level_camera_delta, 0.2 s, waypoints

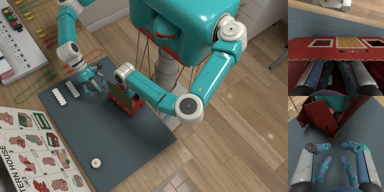R -164 945 529, 54 75 -39, -76 22 -61, 32, tips 0 -23 123, 23 0 123, 0 22 123, -23 0 123. L -48 996 506, -2 100 -2, 100 2 6, 0, tips 0 4 122, 6 0 122, 0 -5 122, -6 0 122. Base. Camera 1017, 3 88 47, 100 -4 0

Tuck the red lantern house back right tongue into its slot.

R498505494516521484501t500500500i500500500m500500500r500500500 L501512501500500499500t500472477i462500463m500537462r537500462
